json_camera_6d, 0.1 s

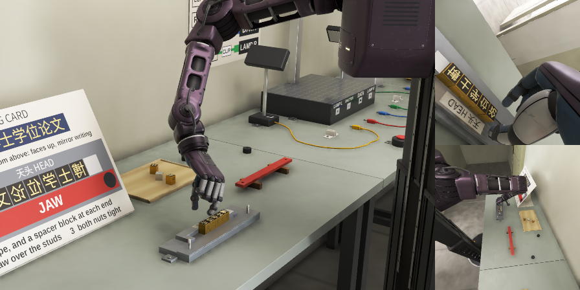R -31 131 1471, -24 97 5, 77 22 -60, 15, tips 12 20 105, 13 59 105, 6 37 62, -9 34 56, -18 33 50. Base. Camera 1448, 3 -95 -31
{"arm": {"position": [-0.031, 0.131, 1.471], "rotation": [0.589, 0.106, 0.801, 0.773, 0.216, -0.597], "gripper": 0.015, "thumb": [0.012, 0.020, 0.105], "index": [0.013, 0.059, 0.105], "middle": [0.006, 0.037, 0.062], "ring": [-0.009, 0.034, 0.056], "little": [-0.018, 0.033, 0.050]}, "base": [0.000, 0.000, 0.000]}

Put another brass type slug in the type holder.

{"arm": {"position": [-0.043, 0.109, 1.500], "rotation": [0.757, 0.132, 0.640, 0.596, 0.263, -0.759], "gripper": 0.015, "thumb": [0.012, 0.020, 0.105], "index": [0.013, 0.060, 0.105], "middle": [0.006, 0.036, 0.062], "ring": [-0.009, 0.034, 0.056], "little": [-0.017, 0.033, 0.049]}, "base": [0.000, 0.000, 0.000]}
